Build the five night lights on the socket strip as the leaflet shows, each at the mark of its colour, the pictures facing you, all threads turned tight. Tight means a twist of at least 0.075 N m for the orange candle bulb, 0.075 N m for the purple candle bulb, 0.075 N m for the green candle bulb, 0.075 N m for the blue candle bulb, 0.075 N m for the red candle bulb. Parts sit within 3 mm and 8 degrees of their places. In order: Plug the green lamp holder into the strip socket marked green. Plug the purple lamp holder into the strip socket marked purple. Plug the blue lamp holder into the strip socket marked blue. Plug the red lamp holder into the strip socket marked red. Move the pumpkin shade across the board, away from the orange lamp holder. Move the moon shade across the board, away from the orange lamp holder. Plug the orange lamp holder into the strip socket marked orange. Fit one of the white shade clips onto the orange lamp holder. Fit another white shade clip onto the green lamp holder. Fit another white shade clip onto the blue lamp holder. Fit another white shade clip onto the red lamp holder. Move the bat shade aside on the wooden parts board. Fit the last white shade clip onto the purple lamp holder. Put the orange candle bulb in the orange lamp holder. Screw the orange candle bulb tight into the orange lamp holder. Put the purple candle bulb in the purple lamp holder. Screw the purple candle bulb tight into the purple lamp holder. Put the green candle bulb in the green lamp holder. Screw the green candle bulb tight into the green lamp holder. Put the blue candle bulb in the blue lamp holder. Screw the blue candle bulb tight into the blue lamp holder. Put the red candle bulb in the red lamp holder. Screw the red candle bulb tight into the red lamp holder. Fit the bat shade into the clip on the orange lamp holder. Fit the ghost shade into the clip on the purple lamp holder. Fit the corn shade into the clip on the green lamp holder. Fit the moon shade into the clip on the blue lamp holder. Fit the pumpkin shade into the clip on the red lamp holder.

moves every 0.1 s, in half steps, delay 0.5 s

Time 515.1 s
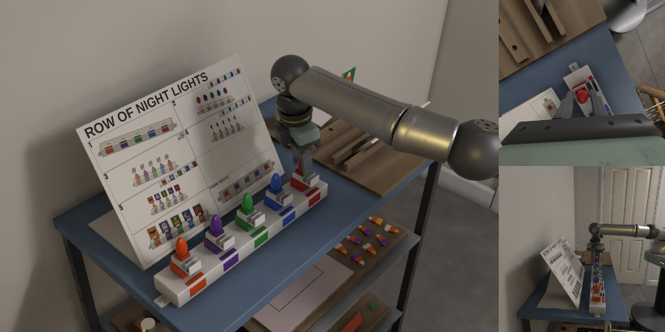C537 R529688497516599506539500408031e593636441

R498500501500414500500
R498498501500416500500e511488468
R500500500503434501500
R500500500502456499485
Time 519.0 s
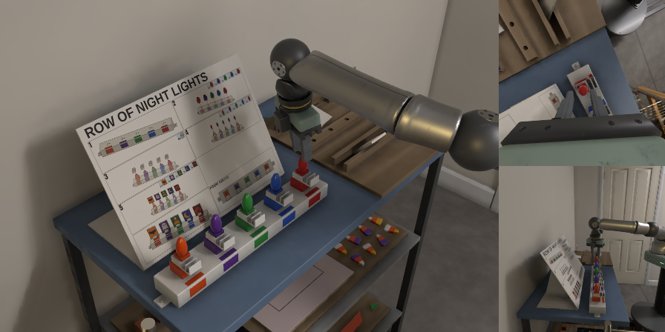C537 R528678498514599507543501410031e593633443

R523514575512442508504e502496495
R524518579516442507500
R526520578517442506504
R526518578517444506500
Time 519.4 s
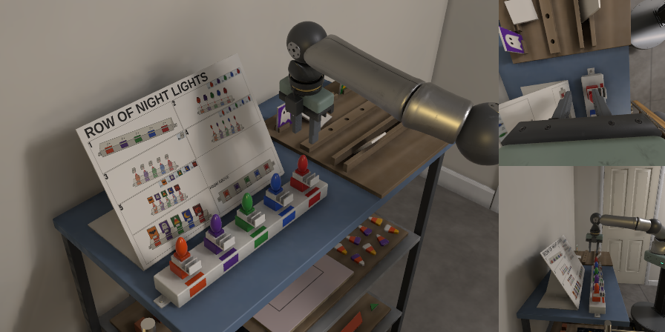C537 R530674506505599513567506426038e595628440

R526520578519446505504e497494520
R523522577521448505500
R523522575522450502503
R524518572524452501500e498494529
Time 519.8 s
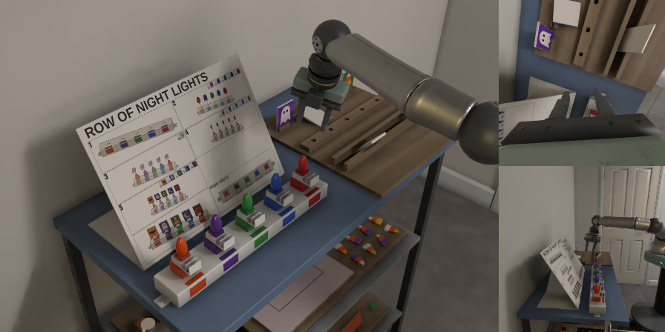C537 R535677525489597522593518469050e595626439

R522520569526452501504e497500531
R519522566526454501500e497500536
R518522564528456500504e497502536
R515524556527458498500e496506534
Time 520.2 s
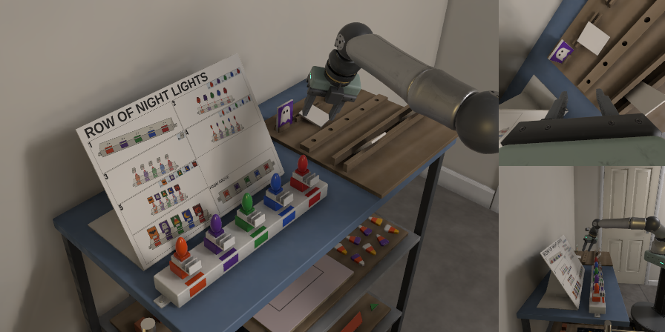C537 R540682540476593527597523506054e595624443

R511526551527460498500e495514532
R509526546525464499500
R506524536523470498500
R501520523517480500500
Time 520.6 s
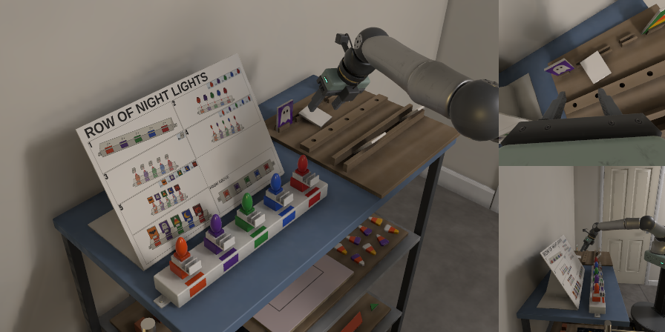C537 R545687557462586534586518549065e595623451

R499516513511488500500
R500508506
R499502503502498499500
hold
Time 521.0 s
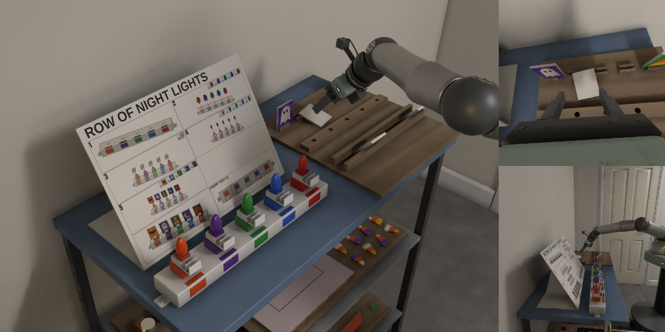C537 R548692568453580538568505573065e594626459

R499500498
hold
hold
hold
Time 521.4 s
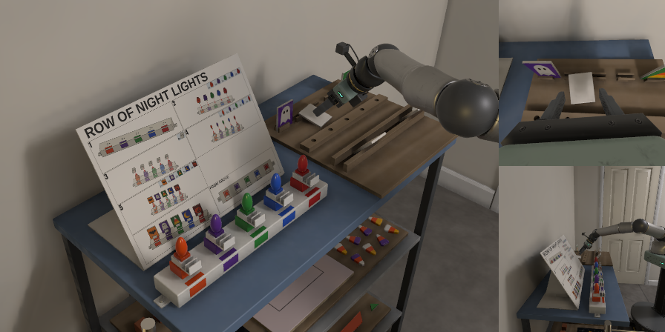C537 R548695571450577540562499579065e593629461

R500502500
R498506501
R497510503
R497512503498500501500
R497510503
R497510503
R499512503
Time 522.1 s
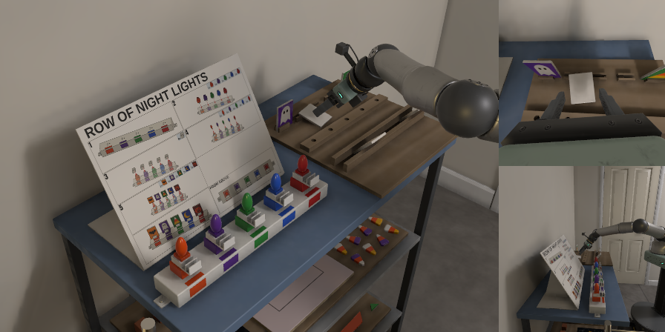C537 R548695571450577540561499579065e593629461

R499512503
R497510503
R496510501
R496510501
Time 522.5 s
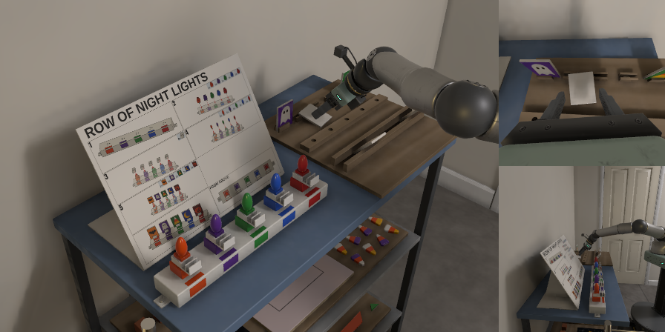C537 R547697571450577539561500579065e593630462

R496510501
R496510501
R497510503e497514503
R497510503
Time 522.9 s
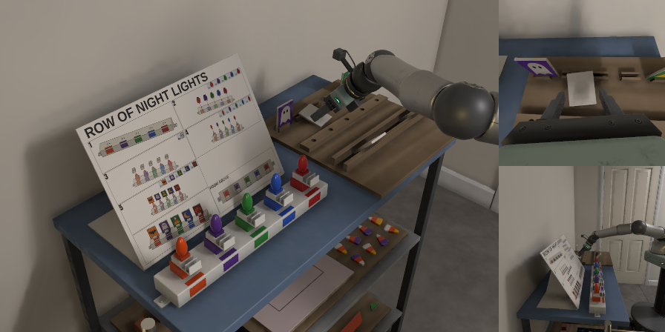C537 R546700572450577539561500579065e593631463

R499508503
R498506501
hold
hold
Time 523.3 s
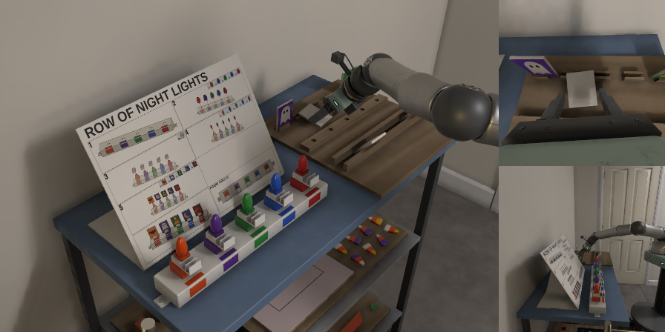C537 R545702572450577539561500579065e592633464

R500500500501498502484
hold
R500500500500500500500
hold
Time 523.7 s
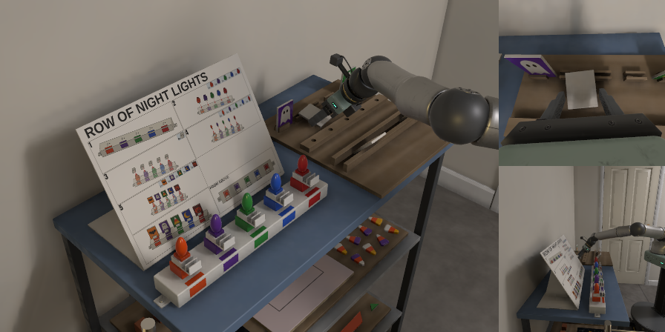C537 R545704573450577539561500579065e592635464

R500500500500500500492
hold
hold
hold
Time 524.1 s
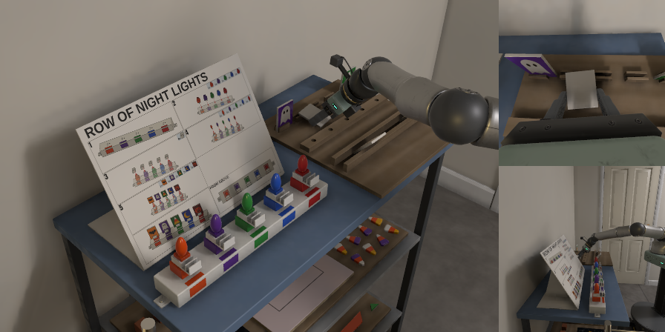C537 R545704573449577539561500579057e592635465

R504492499499500498500
R510482494496500495500
R523470487489502489500
R538462481479502480500
R557458469469502469500e510466513
R576458464461504459500e512468519
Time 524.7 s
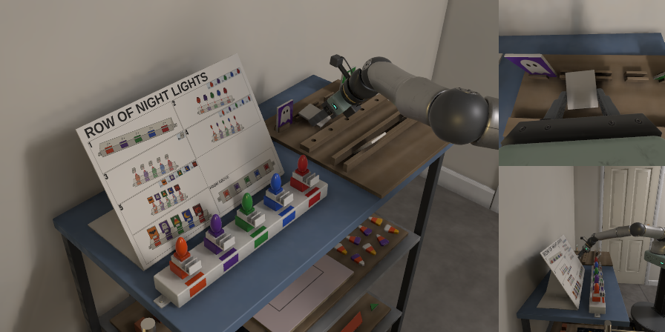C537 R545704573449577539561500579057e592635465

R590462456456506453500e510476532
R600466455454506449500e509486539
R600476455454506447500e508498544
R597482456456508446500e506510549
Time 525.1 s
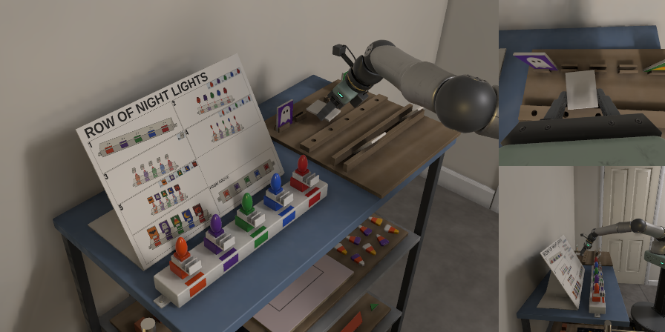C537 R551697569459586530562502579057e593628465

R582494462460506451500e504520548
R563504469468504461500e504514543
R541510480477504473500e505508535
R523510487485502482500e505506524
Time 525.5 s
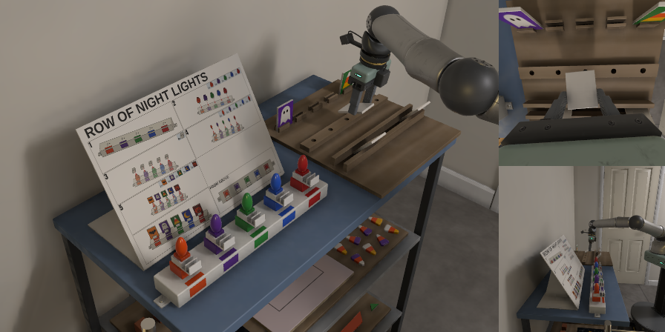C537 R571689560493600501566504575057e595623470

R509508495
hold
hold
R500500500
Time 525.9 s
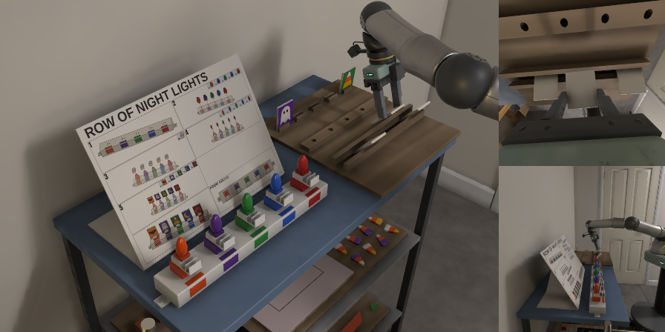C537 R588688552525593474570501571057e597625479

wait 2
R500504500
R500510500
R500520500
R500524500
R500526500
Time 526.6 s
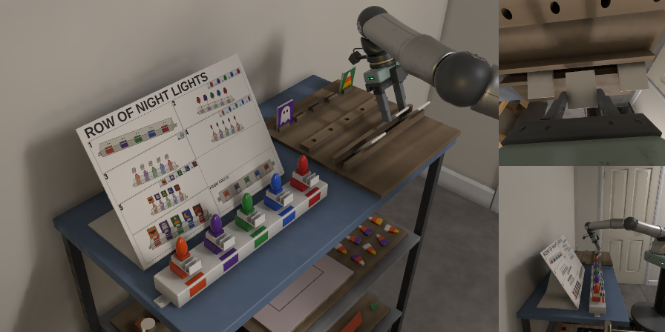C537 R590690551529591470571500571057e597626482

R501522497502502499500
R499514498
R498508501
hold
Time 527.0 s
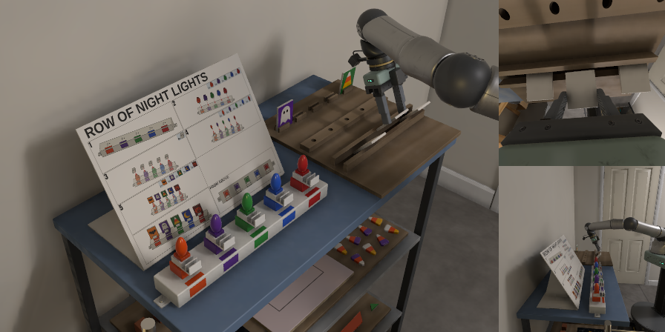C537 R590692551529591470571501571057e597627482

hold
hold
R501500497500500500517
hold
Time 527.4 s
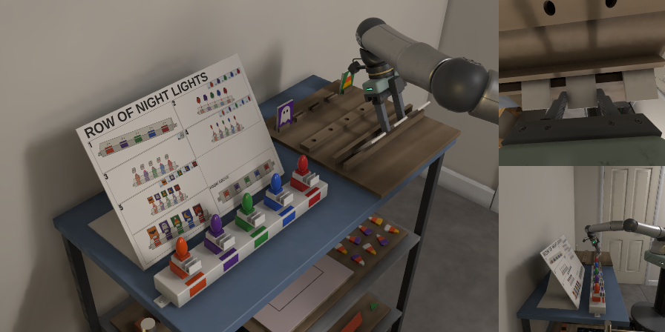C537 R590697551530591470571500570057e596629482

R500500500
hold
R498496501
R498490501
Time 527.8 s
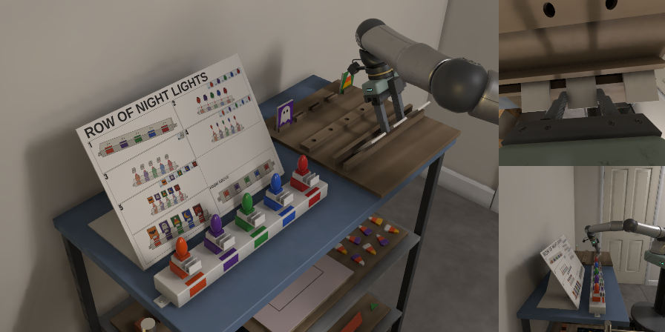C537 R590697551529591470571500570057e596629482

R497480503499502503500
R498468505500506504500
R500462504502514510495e506478504
R501462502500526517500
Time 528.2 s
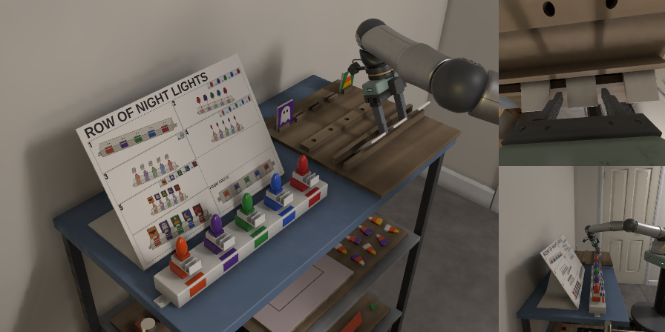C537 R590697551529591470571500570074e596629482

R505466502501536523491
R513476501498544529500
R516484498495550532491e519456504
R521490498493552533500e519460505
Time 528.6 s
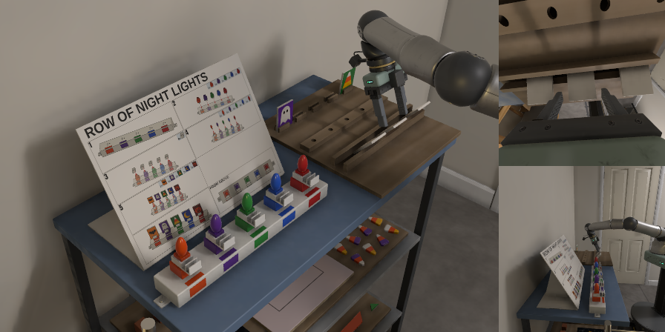C537 R589693552527591470573501569074e597627483

R523496498489550532491e521462511
R525498497485550534500e524464518
R523500499483548533491e526470524
R523502498478546532500e528476532
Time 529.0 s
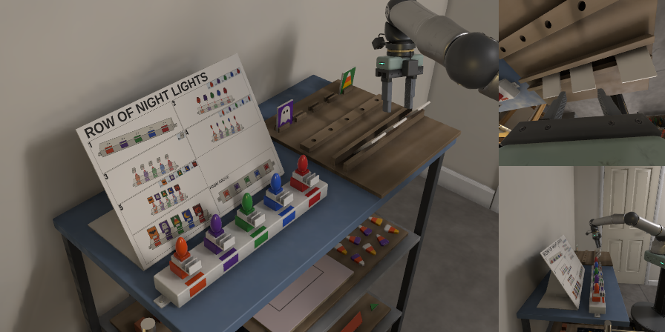C537 R591685552498594465588518543050e601617483

R521506498476546533491e538468543
R517508500474544534500e547464550
R511512500474538532495e539482551
R503516503476532526500e537488550
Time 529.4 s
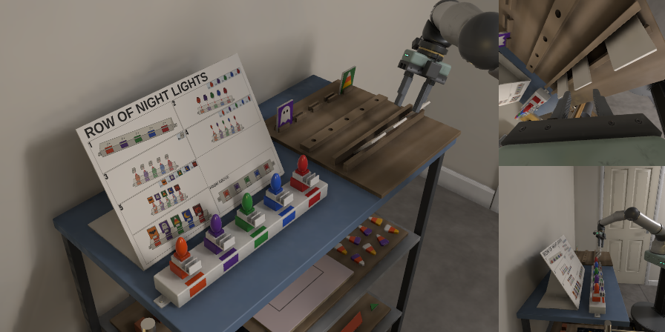C537 R596684551461585465590543504032e605609486

R499516503480524521500e534490543
R496510501486516514500e520500529
R496508500492508507500e508504514
hold
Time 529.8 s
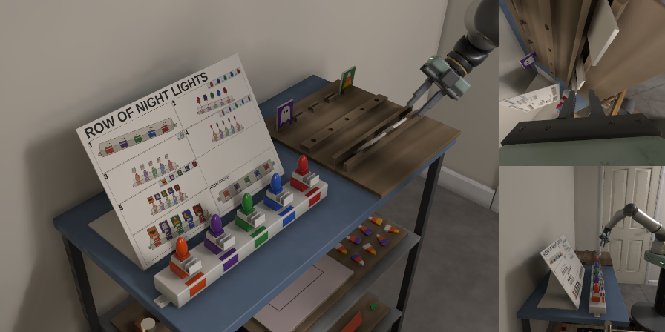C537 R600686551433567469574560470024e613602495

hold
hold
hold
hold
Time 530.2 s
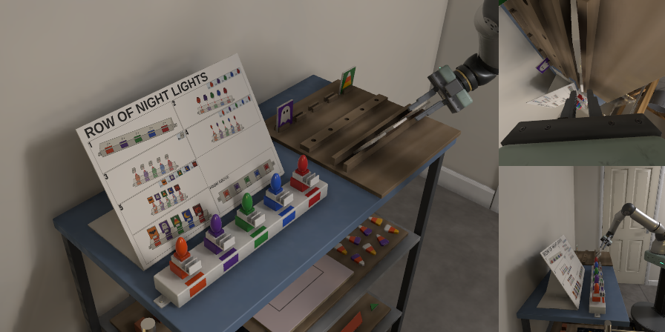C537 R599689552417550474555564447019e620601503

R498502501
R494504500501500502500
R492506501
R492508501
R492508501
R492508501
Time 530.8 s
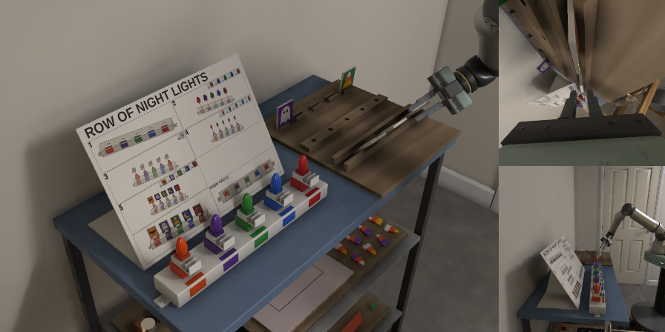C537 R600689552417549474555564447019e620601504

R491508499
R491508499
R492508501
R492508501
